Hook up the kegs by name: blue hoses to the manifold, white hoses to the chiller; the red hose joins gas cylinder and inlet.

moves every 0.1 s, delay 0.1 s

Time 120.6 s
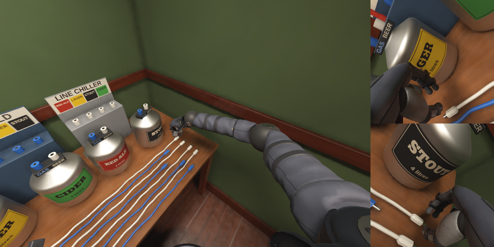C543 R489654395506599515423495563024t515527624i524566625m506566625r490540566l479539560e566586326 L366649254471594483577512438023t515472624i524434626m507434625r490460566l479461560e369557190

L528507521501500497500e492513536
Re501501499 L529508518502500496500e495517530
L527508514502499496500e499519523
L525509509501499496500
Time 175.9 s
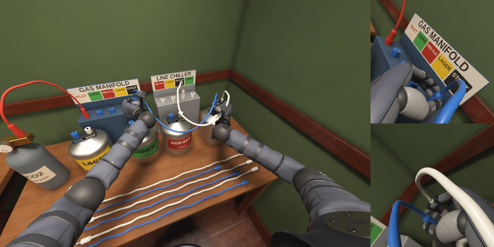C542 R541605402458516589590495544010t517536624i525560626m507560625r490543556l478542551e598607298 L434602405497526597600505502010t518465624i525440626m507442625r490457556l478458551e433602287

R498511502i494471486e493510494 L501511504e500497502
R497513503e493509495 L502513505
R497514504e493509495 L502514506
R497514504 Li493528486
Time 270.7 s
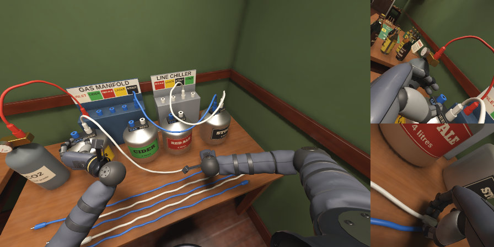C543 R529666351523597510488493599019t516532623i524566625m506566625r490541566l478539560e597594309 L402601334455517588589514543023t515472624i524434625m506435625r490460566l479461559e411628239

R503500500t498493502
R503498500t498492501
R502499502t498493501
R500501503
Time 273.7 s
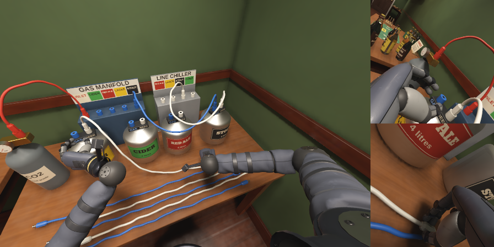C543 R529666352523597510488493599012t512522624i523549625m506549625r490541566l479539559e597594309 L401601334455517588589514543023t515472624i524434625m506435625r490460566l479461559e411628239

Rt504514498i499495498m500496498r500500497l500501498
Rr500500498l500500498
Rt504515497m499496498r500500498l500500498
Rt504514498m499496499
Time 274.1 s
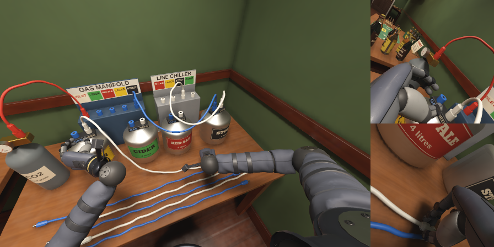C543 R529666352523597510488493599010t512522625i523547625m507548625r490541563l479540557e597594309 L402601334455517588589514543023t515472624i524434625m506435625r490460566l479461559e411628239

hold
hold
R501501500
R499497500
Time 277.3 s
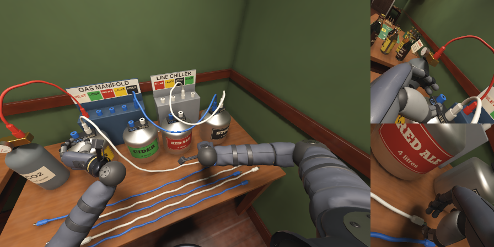C543 R526654353523597510488492599023t515528624i523565626m507566625r490540566l479539559e596590312 L401601334455517588589514543023t515472624i524434625m506435625r490460566l479461559e411627238

hold
R500505503500496500500
R500510507500492500500
R501517508500488500500
R501521508500485500500
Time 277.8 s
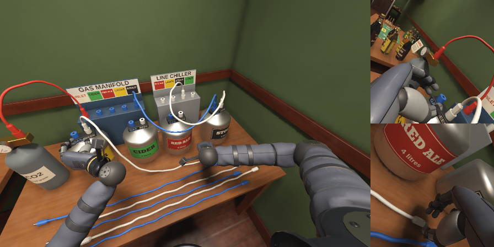C543 R526656355522597512482492598023t515528624i523565626m507566625r490540566l479539559e597590311 L401601334455517588589514543023t515472624i524434625m506435625r490460566l479461559e411628238

R501520505500488500500
R501515502500493500500
R500511500
R500509500
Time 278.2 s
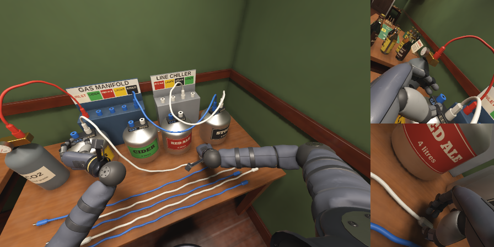C543 R526664357520597515466493594023t515528624i523565626m507566625r490540566l479539559e599591310 L401601334455517588589514543023t515472624i524434625m506435625r490460566l479461559e411627238

R499507500
R500504500
R500502500
hold
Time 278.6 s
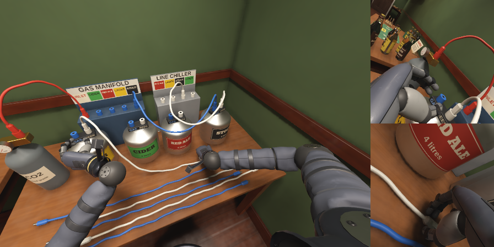C543 R526667357520597515465493594023t515528624i523565626m507566625r490540566l479539559e598592309 L401601334455517588589514543023t515472624i524434625m506435625r490460566l479461559e411628238

hold
Rt500505500i500493500m500495500
hold
Rt501505500i500493499m500495500
Rt501500500i500497499m500495500
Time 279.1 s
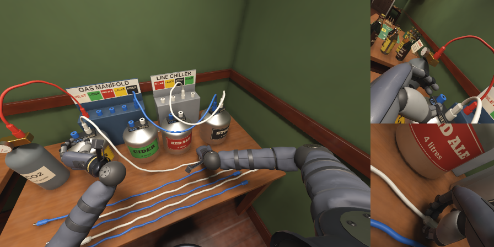C543 R526667357520597515465493594016t514531625i524561626m507562625r490540566l479539559e598592309 L401601334455517588589514543023t515472624i524434625m506435625r490460566l479461559e411628238

Rm500494500
Rt501506499i500496499m500498499
Rt501514496i499493498m499496497r500501498l500500498
Rt502521493i498490497m499493496r500500497
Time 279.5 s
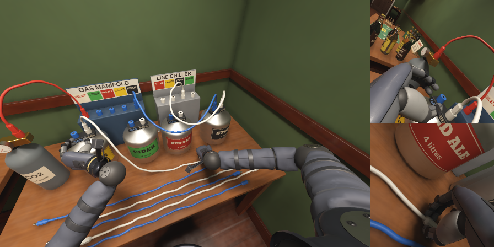C543 R526667358520597515465493594014t515530625i524560626m507559626r490540566l479539559e598592309 L401601334455517588589514543023t515472624i524434625m506435625r490460566l479461559e411628238

Rt503522492i498489496m499491495r500500497l501500497
Rt503521493r500500497
Rm500491496r500500497l501501498
Rr500500497l500500498
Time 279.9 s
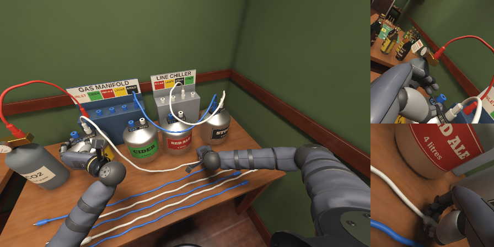C543 R526668357520597515466493594012t514532624i524559626m506559625r490540562l479539556e598592309 L401601334455517588589514543023t515472624i524434625m506435625r490460566l479461559e411628238

R500501499500500500500
Rr500500497l500500498
hold
R500497498t503523492i497488496m499490496r500501498l500501498
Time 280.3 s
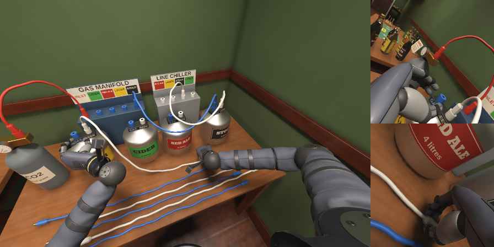C543 R526668357520597515466492594012t514532624i524559626m507559625r491540560l479540554e598592309 L401601334455517588589514543023t515472624i524434625m506435625r490460566l479461559e411628238

R500491496i497487495m499490495
R499479493r499501499l500501499e506490502
R497467487t502516495i498490497m499493497r499501499l500501499e508485503
R494459482e506486503
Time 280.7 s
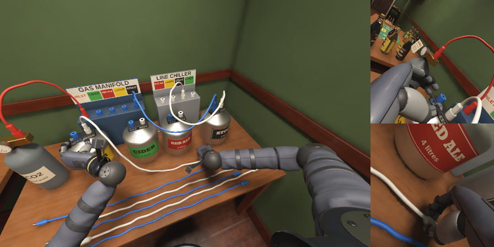C543 R526663355520597515465493594011t514533624i524559626m506559625r490541557l479541552e599590309 L401601334455517588589514543023t515472624i524434625m506435625r490460566l479461559e411627238

R488457477t502518494i498490496m500492497r500502499e501490504
R484458474t503520493i498488495m500491496e495493507
R481459474t503522492i497487495m500490495e489495511
R479460475500500500500t503523491e483496514
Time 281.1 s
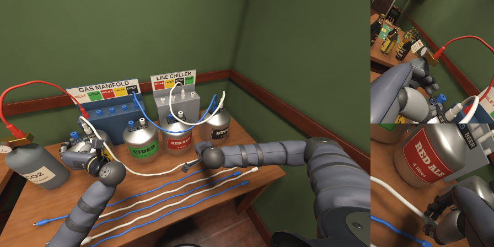C543 R521645346520597516466492594012t514532624i524559626m506559625r490542556l478542551e600586311 L401601334455517588589514543023t515472624i524434625m506435625r490460566l479461559e411628238

R477460477500500501500e478496516
R477459480499500504500
R479459484497501510500
R481459489497502514500
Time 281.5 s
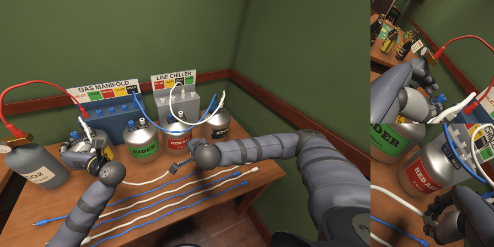C543 R512627336517597515466491594011t514533624i524559626m507559625r490543556l478542551e592583317 L401601334455517587589514543023t515472624i524434625m506435625r490460566l479461559e411627238

R481459494497502516500
R481458501498503516500e496487507
R482458507499504515500
R483459513500504515500
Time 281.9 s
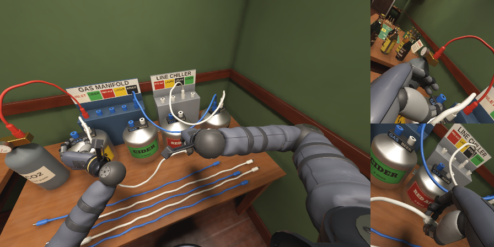C543 R503611333498599511470489595011t514533624i524559626m507559625r490543556l478542551e590580320 L401601334455517588589514543023t515472624i524434625m506435625r490460566l479461559e411627238

R484461519500505515500t503519493i498488495m499491496
R485463524500506515500t502516495i498490496m499493497
R486466527501507515500
R486469529502507515500
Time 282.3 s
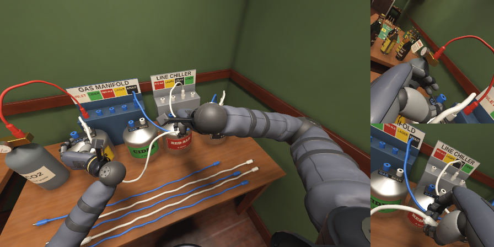C543 R494592341474596512482483597012t514532624i524559626m506559625r490543556l478542551e587576322 L401601334455517588589514543023t515472624i524434625m506435625r490460566l479461559e411628238

R486472531502508515500t503517495e493497504
R486475534502509514500e490498505
R485479536503510514500e487501505
R484484536504510514500t503518494
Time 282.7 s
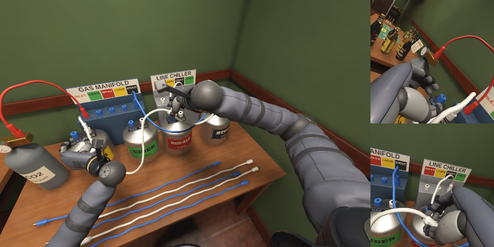C543 R487579355456588519498478598012t514532624i523559625m506559625r490543556l478542551e584575324 L401601334455517588589514543023t515472624i524434625m506435625r490460566l479461559e411627238

R484488536504511513500t503520493i498489496m500492496
R485491537503511513500t503523492i498488496m500491496
R485495537503512513500t504524491i498487495m499490495
R487499538504513513500e481510502
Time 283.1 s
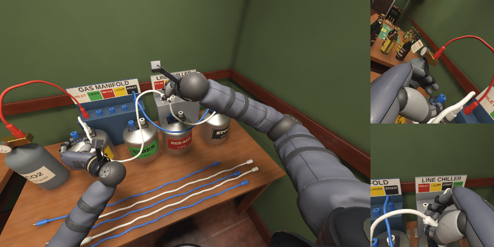C543 R481573369444578529516476596012t514532624i523559625m506559625r490543556l478542551e576577326 L401601334455517588589514543023t515472624i524434625m506435625r490460566l479461559e411627238

R488502538505513512500m499490496e479508502
R492505537504513512500e481511500
R495508536504513512500e481512499
R501510535504514512500e484512498
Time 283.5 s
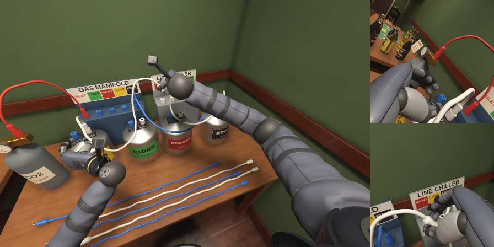C543 R475572389437563546540476588011t514533624i524558626m506559625r490543556l478542551e567581327 L401601334455517587589514543023t515472624i524434625m506435625r490460566l479461559e411627238

R507512534504514511500
R512514531504514511500
R515514528504514511500
R518515525504515511500
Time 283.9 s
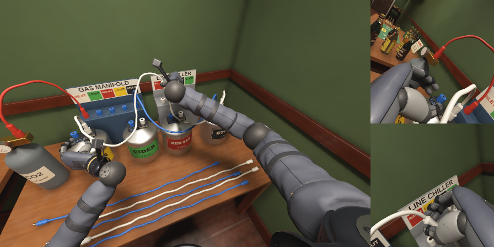C543 R476576403438551560559480578011t514533624i524558626m506559625r490543556l478542551e560586326 L401601334455517587589514543023t515472624i524434625m506435625r490460566l479461559e411627238

R520515523504515511500t503516495i498490497m500493497
R522515521504515511500e493509496
R522515520504515510500t502517495m500492497e492506497
R521514518503514509500e491505497
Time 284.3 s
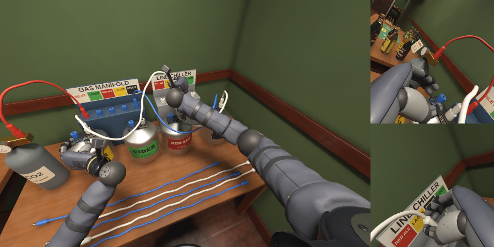C543 R486583415447536577579488560012t514532624i524559626m506559625r490543556l478542551e557592324 L401601334455517588589514543023t515472624i524434625m506435625r490460566l479461559e411627238

R518512515503512508500t503520493i498489496m499491496e491504498
R514510512502508506500t503523492i498488496m499490496
R510508510501504503500t504525491i497487495m499489495
R506504507i497487495
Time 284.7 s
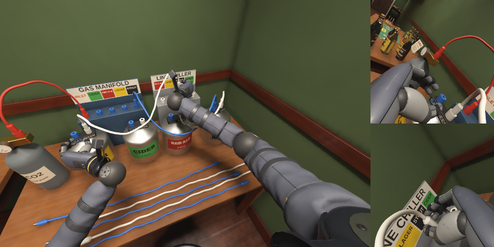C543 R494588423458526587589496545012t514532625i524558626m506559625r490543556l478542551e554594323 L401601334455517588589514543023t515472624i524434625m506435625r490460566l479461559e411628238

R503501502t504523492i498488495
Rt503518494i498490496m500492496
hold
hold
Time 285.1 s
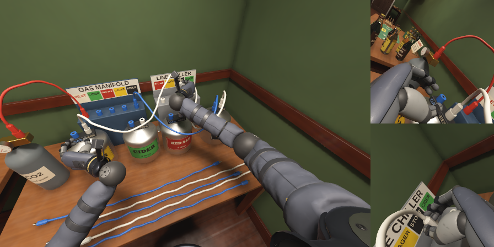C543 R496589424459526587590496544011t514532625i524558626m506559625r490543556l478542551e554594323 L401601334455517588589514543023t515472624i524434625m506435625r490460566l479461559e411628238

hold
hold
hold
hold
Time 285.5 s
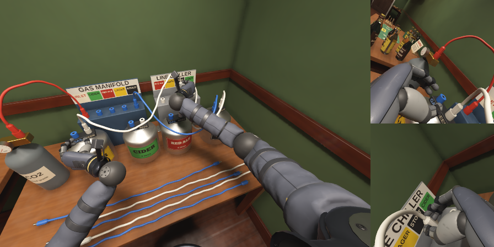C543 R496589424459526587590496544012t514532625i524558626m507559625r490543556l478542551e554594323 L401601334455517588589514543023t515472624i524434625m506435625r490460566l479461559e411627238

hold
R495502500
R488504500501500501500
R481507499503500501500
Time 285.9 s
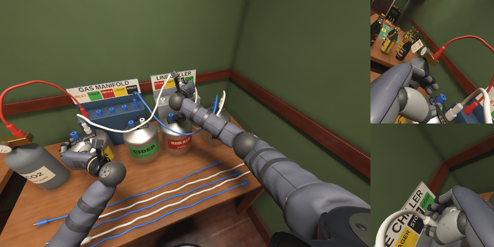C543 R495589424459526587590496544012t514532625i524558626m507559625r490543556l478542551e553594323 L401601334455517588589514543023t515472624i524434625m506435625r490460566l479461559e411628238

R478511499504500501500
R480516499503500501500
R485518499503500501500
R491514499
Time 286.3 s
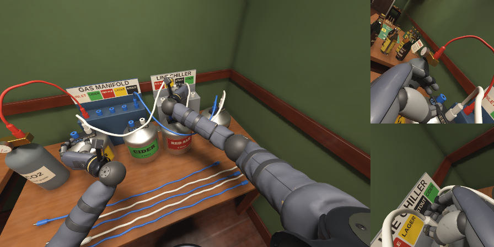C543 R487594424458521588590496544012t514532625i524558626m507559625r490543556l478542551e545595321 L402601334455517587589514543023t515472624i524434625m506435625r490460566l479461559e411628238

R497510499
R500507499
R500506500
R500505500
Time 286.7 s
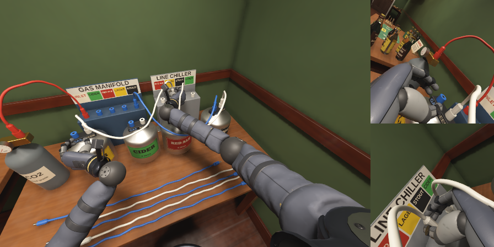C543 R484598424458519589590495543012t514532625i524558626m507559625r490543556l478542551e542597320 L401601334455517588589514543023t515472624i524434625m506435625r490460566l479461559e411628238

R500505500
R500505500t503521493i498488496m499490496
Rt503523492i498487495m499489495
Rt503525491i497486495m499488495
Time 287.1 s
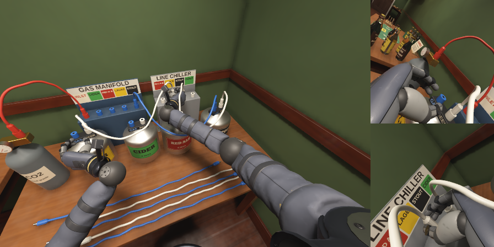C543 R484599424458519589590495544012t514532625i524558626m507559625r490543556l478542551e542597320 L401601334455517588589514543023t515472624i524434625m506435625r490460566l479461559e411628239

hold
hold
R500499501
R500495501e504496502
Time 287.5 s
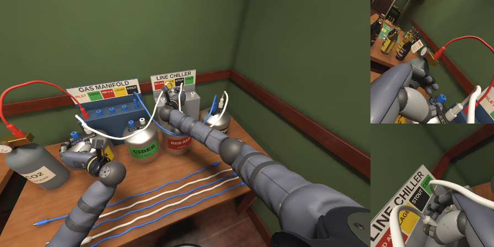C543 R484600424458519589590495544011t515533625i524559626m507559626r490543556l478542551e542597320 L401601334455517588589514543023t515472624i524434625m506435625r490460566l479461559e411628239

R501495500
R501497498t502518494i498489496m499491496
R501501498
R501503499
